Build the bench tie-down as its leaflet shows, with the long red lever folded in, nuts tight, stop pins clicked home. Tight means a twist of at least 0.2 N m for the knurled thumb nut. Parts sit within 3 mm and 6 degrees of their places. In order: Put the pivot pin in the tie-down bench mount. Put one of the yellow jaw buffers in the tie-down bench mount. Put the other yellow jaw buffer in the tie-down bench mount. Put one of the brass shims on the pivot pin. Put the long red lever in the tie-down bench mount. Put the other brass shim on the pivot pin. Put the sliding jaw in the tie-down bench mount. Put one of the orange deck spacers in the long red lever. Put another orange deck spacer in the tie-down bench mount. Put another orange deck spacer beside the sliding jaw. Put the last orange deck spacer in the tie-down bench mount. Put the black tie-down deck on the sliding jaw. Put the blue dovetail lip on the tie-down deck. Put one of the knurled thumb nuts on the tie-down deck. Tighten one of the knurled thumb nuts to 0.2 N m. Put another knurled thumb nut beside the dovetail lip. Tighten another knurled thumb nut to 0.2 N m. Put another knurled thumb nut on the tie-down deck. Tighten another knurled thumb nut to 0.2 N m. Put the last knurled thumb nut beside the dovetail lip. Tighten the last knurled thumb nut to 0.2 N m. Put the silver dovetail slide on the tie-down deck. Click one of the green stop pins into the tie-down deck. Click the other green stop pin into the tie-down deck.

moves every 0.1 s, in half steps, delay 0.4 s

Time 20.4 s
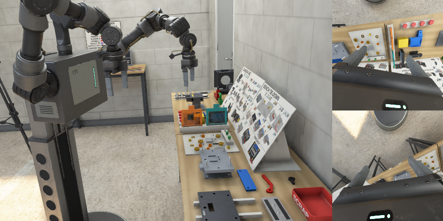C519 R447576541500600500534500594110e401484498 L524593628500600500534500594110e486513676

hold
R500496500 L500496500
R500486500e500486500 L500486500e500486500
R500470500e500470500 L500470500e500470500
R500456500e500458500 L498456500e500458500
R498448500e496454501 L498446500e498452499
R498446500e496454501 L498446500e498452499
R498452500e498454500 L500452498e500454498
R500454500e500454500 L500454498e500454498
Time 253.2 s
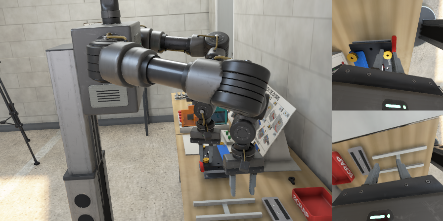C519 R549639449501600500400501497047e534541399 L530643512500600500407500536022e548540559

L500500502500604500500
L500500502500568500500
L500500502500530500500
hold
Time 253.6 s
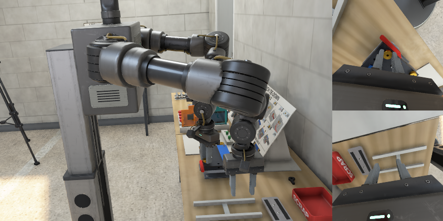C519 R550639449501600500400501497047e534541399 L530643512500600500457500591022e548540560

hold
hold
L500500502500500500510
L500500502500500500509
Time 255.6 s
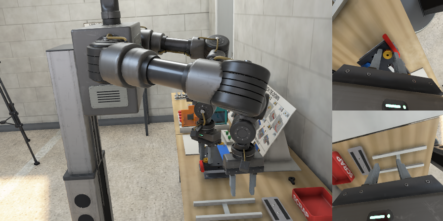C519 R550639450501600500400501497047e534541399 L530643512500600500427500569031e548544561

L498500500500386500500
L498500500500386500500e500500498
L500500500500388500500e500500498
L502500501502388500500e501492496
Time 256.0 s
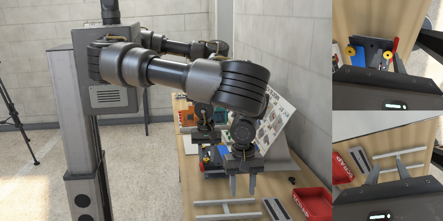C519 R550639450501600500400501497047e534541399 L530643512500600500400500498031e548548564

L500500500500386500500e501492496
L500500500500386500500
L498500500500386500500e500500500
L498500500500386500500e500500500
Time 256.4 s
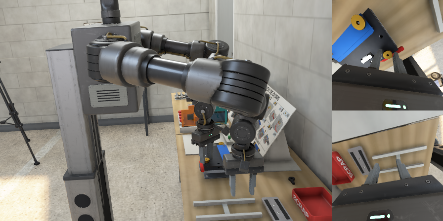C519 R550639450501600500400501497047e534541399 L530643512500600500431500428031e548549564

L500498500500388500500
L498500500500388500500e500498500
L500500500500388500500
L500500500500386500500e500498498
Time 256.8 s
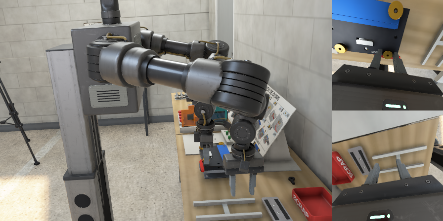C519 R550639450501600500400501497047e534541399 L530643512500600500502500400031e548549564

L500500500500386502500e500500498
L500498502500386500500e500500500
L500500500500386500500e501492498
L498500500500386500500
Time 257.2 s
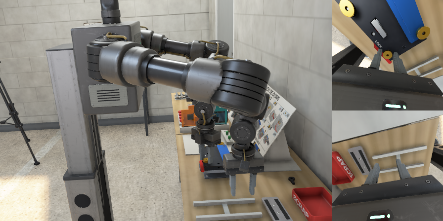C519 R550639450501600500400501497047e534541399 L530643512500600500572500431031e548549564

L500500500500388500500e500500500
L498500500500386500500e500498500
L500500502500410500500
L500500500500452500500
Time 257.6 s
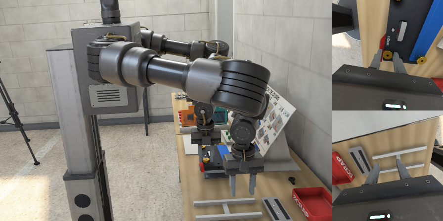C519 R549640450501600500400501497047e534541399 L530643512500600500600500502031e548549564

hold
L500498500500498500500
hold
hold
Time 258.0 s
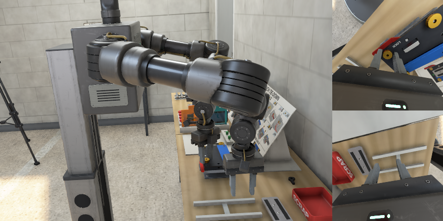C519 R550639450501600500400501497047e534541399 L530643512500600500576500564031e548549564

L500500500500500500469
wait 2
L500500500
L500500500500508500500
L500500500500544500500
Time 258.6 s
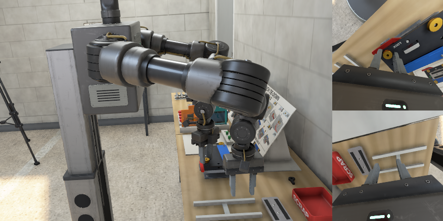C519 R549639450501600500400501497047e534541399 L530643512500600500575500567031e548549564

L500500500500584500500e502478491
L500500500500608500500
L500500500500614500500e503466487
L500500500500614500500
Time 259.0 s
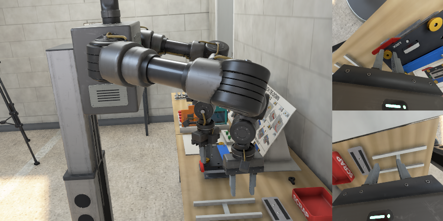C519 R550639450501600500400501497047e534541399 L530643512500600500576500565022e548549564

L500500500500612500500
L500500500500614500500e498488490
L500500500500614500500
L500500500500614500500e499496494
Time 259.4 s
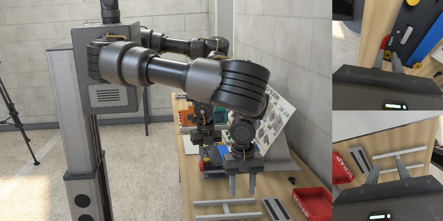C519 R549640450501600500400501497047e534541399 L530643512500600500600500505022e548544562

L500500500500614500500e500504502
L500500500500614500500
L500500500500614500500e500502502
L500500502500614500500
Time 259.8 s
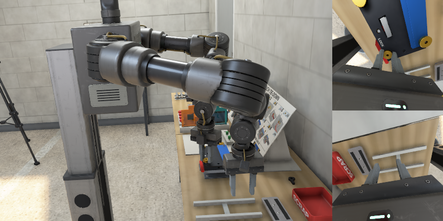C519 R550639450501600500400501497047e534540399 L530643512500600500575500433022e548541560

L500500502500614500500e501504506
L500500502500614500500e501502504
L500500502500614500500e500500502
L500500502500614500500e501502504
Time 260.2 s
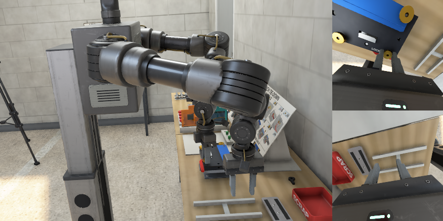C519 R550639450501600500400501497047e534541399 L530643512500600500505500400022e548540559

L500500502500614500500
L500500502500614500500e501502504
L500500502500616500500
L500500502500614500500e501502504
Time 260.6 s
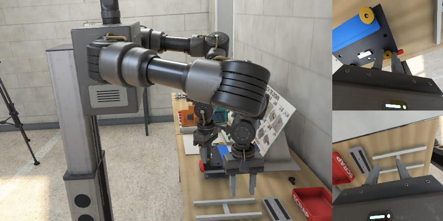C519 R549639449501600500400501497047e534541399 L530643512500600500433500426022e548541560

L500500502500614500500e501502504
L500500502500614500500
L500500502500614500500e501500504
L500500502500614500500
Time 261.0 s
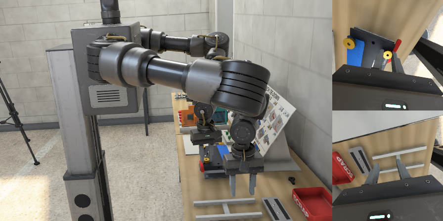C519 R549639449501600500400501497047e534541399 L530643512500600500400500495022e548540559

L500500502500614500500
L500500502500612500500
L500500502500606500500
L500500502500572500500
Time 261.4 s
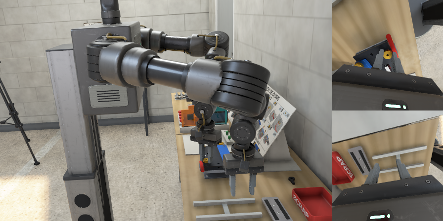C519 R549639449501600500400501497047e534541399 L530643512500600500426500567022e548540559

hold
hold
hold
L500500502500500500510
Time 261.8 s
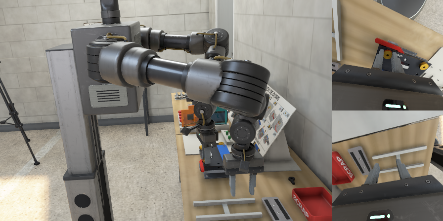C519 R549639449501600500400501497047e534541399 L530643512500600500494500600022e548537557

L500500502500500500509
L500500500
hold
L500500498500492500500
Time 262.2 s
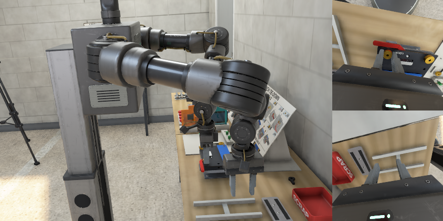C519 R549640449501600500400501497047e534541399 L530643512500600500507500600022e547536556

L500500500500456500500
L500500500500416500500
L500500502500392500500
L500500500500386500500
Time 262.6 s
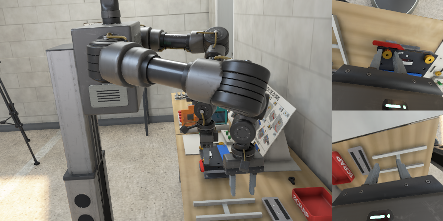C519 R550639450501600500400501497047e534541399 L530644512500600500507500600031e547536557

L500500500500386500500
L498500499500386500500
L498500500500386500500
L500500500500386500500
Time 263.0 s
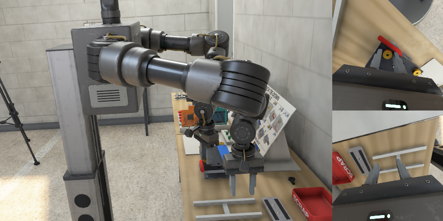C519 R550639450501600500400501497047e534541399 L530644512500600500452500588031e548539559

L500500500500388500500
L500500500502388500500
L500500500502388500500e500502498
L500500500500386500500
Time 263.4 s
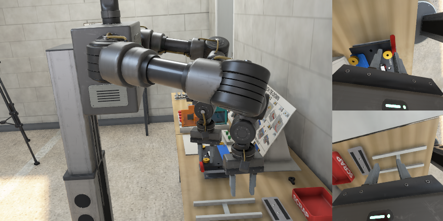C519 R549639449501600500400501497047e534541399 L530643512500600500404500528031e548545562

L500500500500386498500e500500500
L498500500500386500500e500498498
L500500502500386500500
L500500502500386500500e501490496
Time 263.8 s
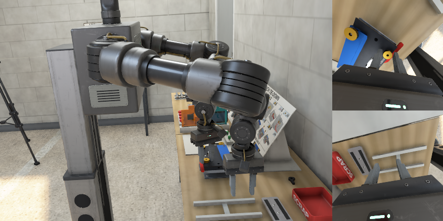C519 R550640450501600500400501497047e534541399 L530644512500600500412500452031e548549564

L500500500500386500500
L500498500500388500500e500500498
L498500500500388500500e500500498
L500500500500386500500
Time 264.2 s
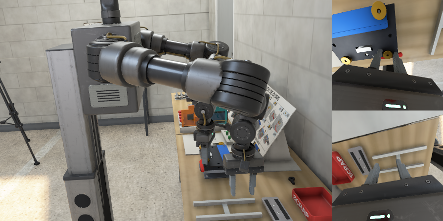C519 R549639450501600500400501497047e534541399 L530644512500600500472500404031e548550564

L500500500500386500500e500498498
L500500500500388502500e500498498
L500498500500388500500e500498498
L498500500500388500500e501492498
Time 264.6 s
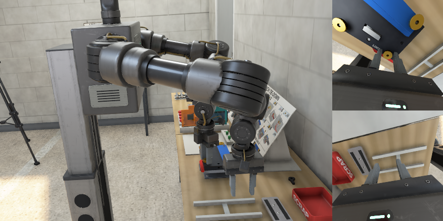C519 R550639450501600500400501497047e534541399 L530643512500600500548500412031e548549564

L500500502500386500500
L500500500500386500500e500500500
L498500500500386500500e500500500
L500500500500394500500
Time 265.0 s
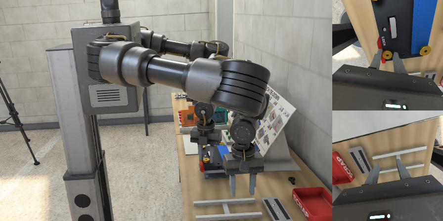C519 R550640450501600500400501497047e534541399 L530644512500600500596500472031e548549564

L500500500500430500500
L500500500500470500500
hold
hold
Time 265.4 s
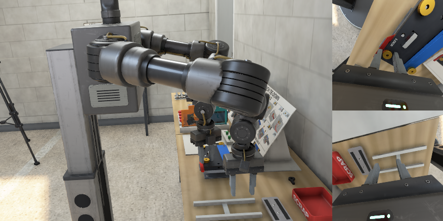C519 R550639450501600500400501497047e534541399 L530644512500600500588500548031e548549563

hold
L500500500500500500469
hold
hold
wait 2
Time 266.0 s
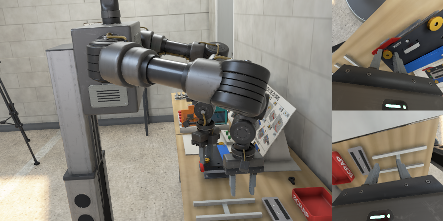C519 R549639450501600500400501497047e534541399 L530644512500600500575500566031e547550564

hold
L500500502500524500500
L500500502500566500500e503480493
L500500502500600500500
L500500502500612500500
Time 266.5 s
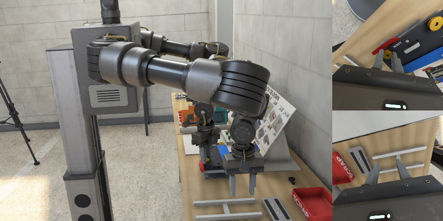C519 R549639450501600500400501497047e534541399 L530644512500600500575500566022e547550564

L500500502500614500500e501470487
L500500502500616500500
L500500502500616500500
L500500502500614500500
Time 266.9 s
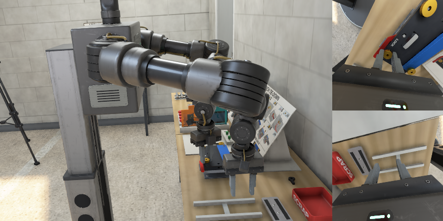C519 R549639449501600500400501497047e534541399 L530644512500600500594500534022e548548563

L500500502500614500500e501490498
L500500502500614500500
L500500502500614500500e501502504
L500500502500614500500
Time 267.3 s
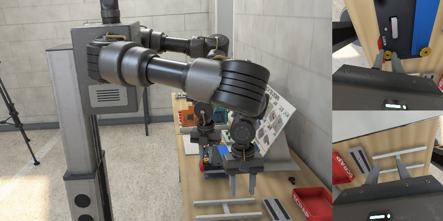C519 R549639449501600500400501497047e534541399 L530644512500600500590500457022e548542561

L500500502500612500500e498508500
L500500502500614500500
L500500502500614500500e500502500
L500500502500614500500e500504502
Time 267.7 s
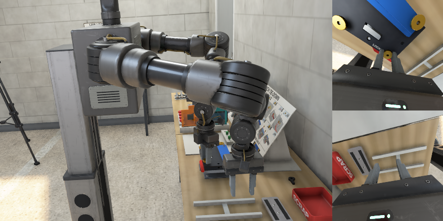C519 R549639449501600500400501497047e534541398 L530644512500600500533500405022e548541560

L500500500500612500500
L500500500500612500500e500502502
L500500500500616500500
L500500500500614500500e501502504
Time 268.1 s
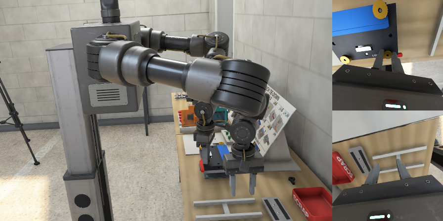C519 R549640450501600500400501497047e534541399 L530644512500600500456500410022e548541559

L500500500498614500500e500500502
L500500500498612500500e501500504
L500500500500614500500e501502504
L500500500500614500500
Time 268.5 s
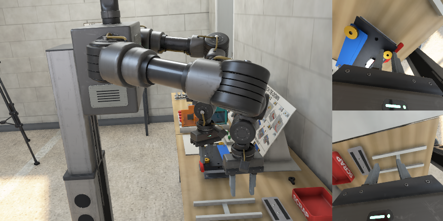C519 R549640450501600500400501497047e534541399 L530644512500600500406500467022e548541559

L500500500500614500500e501502504
L500500500500616500500
L500500500500614500500
L500500500500614500500
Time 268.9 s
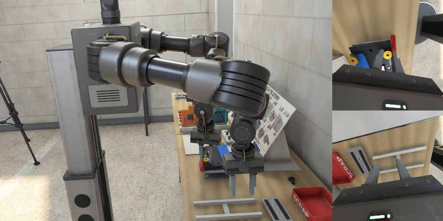C519 R550639450501600500400501497047e534541399 L530644512500600500410500544022e548541559

L500500500500590500500
L500500500500548500500
hold
L500500502500502500500
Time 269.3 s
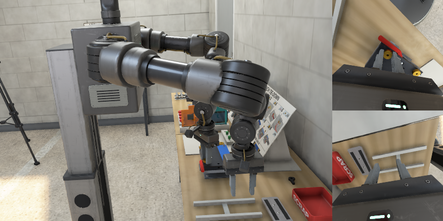C519 R550639450501600500400501497047e534541399 L530644512500600500468500595022e548539558

hold
hold
L500500502500500500510
L500500502500500500509
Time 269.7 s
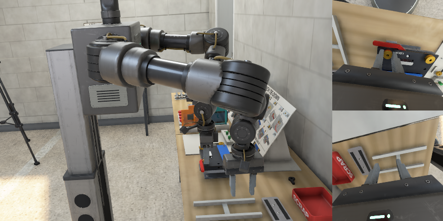C519 R549640450501600500400501497047e534541399 L530644512500600500508500600022e547537557

hold
hold
L498498499500492500500
L498498499500456500500
L500500500500416500500
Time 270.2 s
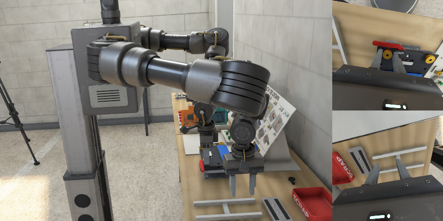C519 R549639450501600500400501497047e534541399 L530644512500600500508500600031e547537557

L500500500500394500500
L500500500500388500500
L500500500500386500500
L498500500500386500500
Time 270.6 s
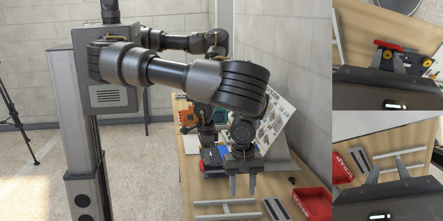C519 R549639449501600500400501497047e534541399 L530644512500600500489500599031e548537557

L500500500500386500500
L500500500500386500500
L500500500500386500500
L500500500500386500500e499512504
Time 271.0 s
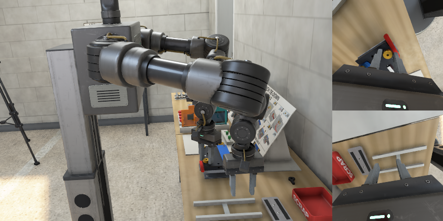C519 R550639450501600500400501497047e534541399 L530644512500600500423500564031e548543561

L500500502500386500500e500500500
L500500500500386500500
L498500500500386500500e500498498
L498500500502388500500
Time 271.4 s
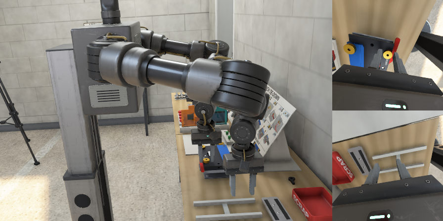C519 R550639450501600500400501497047e534541399 L530644512500600500400500490031e548549564

L500500500502388500500e501490494
L500500500500386500500e500498498
L500500500500386500500
L498500500500386500500e500500500
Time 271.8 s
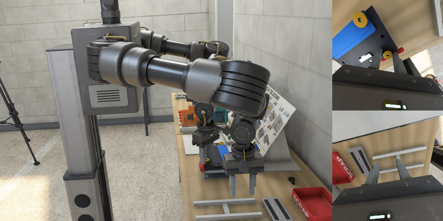C519 R550639450501600500400501497047e534541399 L530644512500600500436500423031e548550564

L500500502500386500500e501494498
L500498502500386500500
L500500500500386500500e500500500
L500500500500386500500
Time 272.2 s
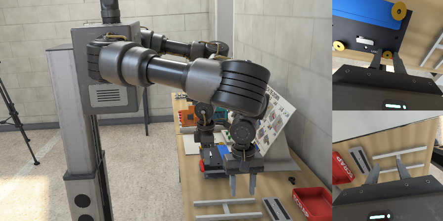C519 R550639449501600500400501497047e534541399 L530644512500600500509500400031e548549564

L500500500500388500500e501488494
L498500500500386502500
L500498500500388500500e500500498
L498500500500386500500e500500498
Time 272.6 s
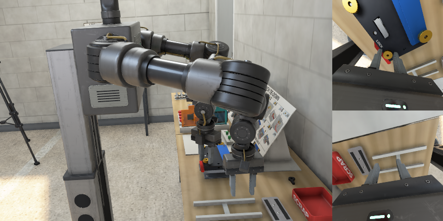C519 R550639450501600500400501497047e534541399 L530644512500600500577500437031e548550564

L500500500500388500500
L500500500500394500500e499510504
L500500500500430500500
L500500500500470500500
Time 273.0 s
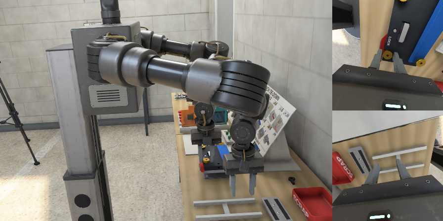C519 R549640450501600500400501497047e534541399 L530644512500600500600500510031e548549564

hold
hold
L500500500500500500469
hold
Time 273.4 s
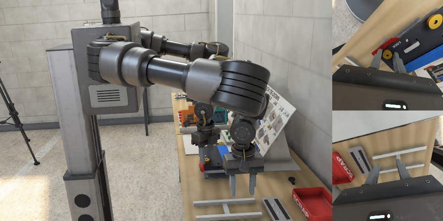C519 R550639450501600500400501497047e534541399 L530644512500600500577500564031e547550564

hold
hold
L500500502500508500500
L500500502500544500500
L500500502500584500500
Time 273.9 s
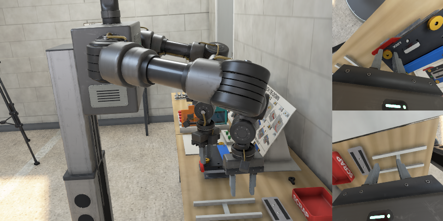C519 R549639450501600500400501497047e534541399 L530644512500600500576500565023e547551564

L500500502500608500500
L500500502500612500500e501474487
L500500502500614500500
L500500502500612500500
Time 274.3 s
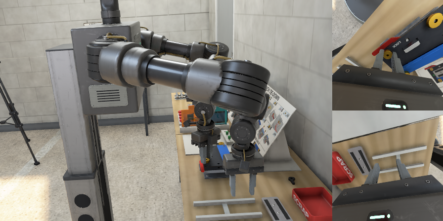C519 R549639449501600500400501497047e534541399 L530644512500600500583500556022e548550564

L500500502500612500500e500470482
L500500502500614500500
L500500502500614500500e501488496
L500500502500614500500
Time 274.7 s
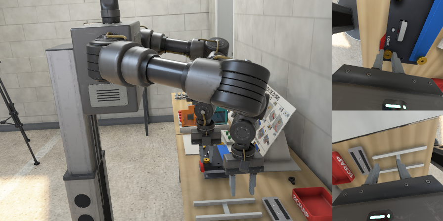C519 R549639449501600500400501497047e534541399 L530644512500600500599500483022e548545562

L500500502500614500500e501504504
L500500502500614500500
L500500502500612500500e501504504
L500500502500612500500e501502504
